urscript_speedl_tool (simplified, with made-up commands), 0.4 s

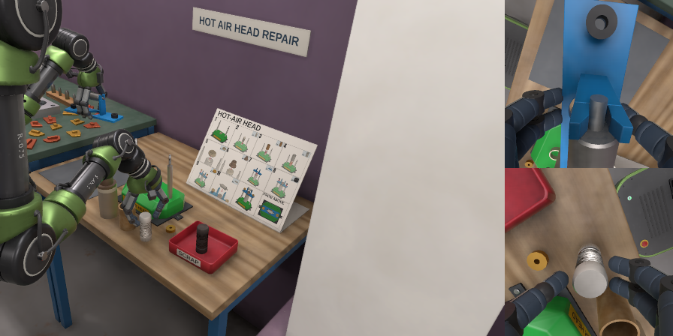R -229 631 862, 0 100 0, -84 0 -55, 39, tips 0 -29 145, 12 27 146, -12 27 147. L -473 464 1185, 0 100 0, 29 0 96, 47, tips 0 33 145, 12 -31 146, -12 -31 146. Base. Camera 706, 5 46 89, 99 -10 0

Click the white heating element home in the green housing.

right: speedl(in_tool([0.000, 0.000, 0.000, 0.00, 0.00, 0.00]), a=5)
right: rq_move(237)
right: set_thumb([0.000, 0.044, -0.019])
right: set_index([0.000, -0.030, -0.012])
right: set_middle([0.000, -0.032, -0.012])
left: speedl(in_tool([0.000, 0.000, 0.000, 0.00, 0.00, 0.00]), a=5)
left: rq_move(190)
left: set_thumb([0.000, 0.000, 0.000])
left: set_index([0.000, 0.000, 0.000])
left: set_middle([0.000, 0.000, 0.000])
set_base([0.000, 0.000, 0.000])
